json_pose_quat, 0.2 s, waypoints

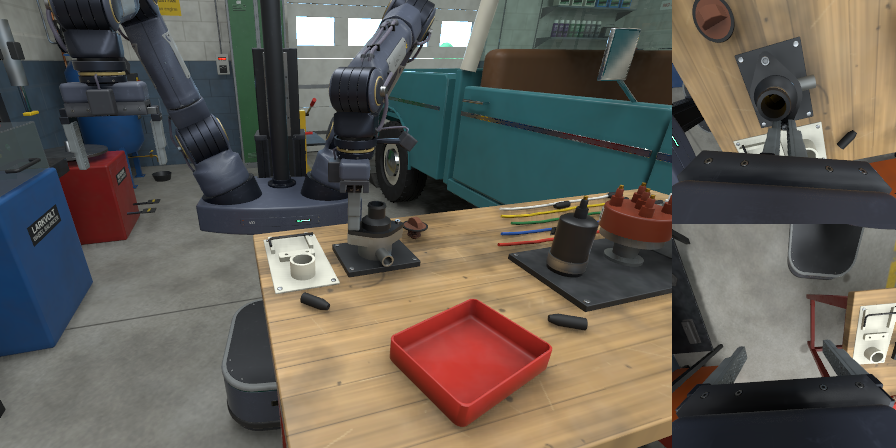R 446 -243 1037, 0 0 -100, -16 99 0, 110. L 492 146 923, 0 0 -100, 99 -17 0, 9. Base. Camera 1081 47 1187, -91 10 -41, 11 99 0
{"right": {"position": [0.446, -0.243, 1.037], "rotation": [0.002, 0.080, -0.997, 0.001], "gripper": 0.110}, "left": {"position": [0.492, 0.146, 0.923], "rotation": [0.001, 0.765, 0.644, 0.002], "gripper": 0.009}, "base": [0.000, 0.000, 0.000]}

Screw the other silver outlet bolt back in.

{"right": {"position": [0.445, -0.243, 1.037]}, "left": {"position": [0.492, 0.146, 0.921], "rotation": [0.001, 0.861, 0.509, 0.001], "gripper": 0.024}}
